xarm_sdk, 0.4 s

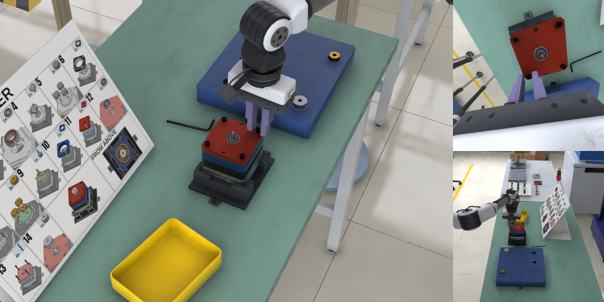R 680 208 119, 0 1 -100, 100 10 0, 17. Camera 203 979 1024, 39 -55 -73, -81 -59 1
arm.set_servo_cartesian([679.8, 208.2, 118.6, 179.8, -0.6, 95.6])
arm.set_gripper_position(133)

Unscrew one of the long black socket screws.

arm.set_servo_cartesian([679.8, 208.5, 118.7, 179.7, -0.2, 131.3])
arm.set_gripper_position(2)
